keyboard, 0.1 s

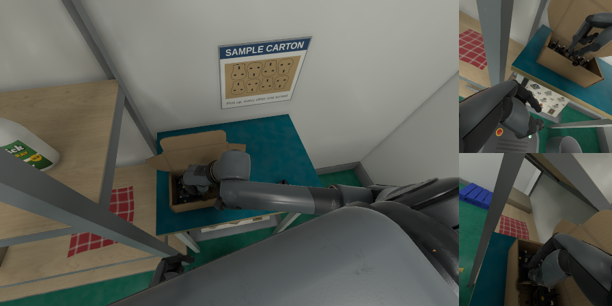R -106 603 245, -8 100 -2, -94 -7 33, 0, tips 16 38 123, 24 52 125, 6 44 68, -13 41 59. L -113 672 36, 80 55 24, 53 -47 -71, 4, tips 17 -32 123, 25 -61 125, 6 -44 75, -13 -40 67. Base. Head -21 57. Camera 1491, 0 84 54, 100 0 0

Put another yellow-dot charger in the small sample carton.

R> f7
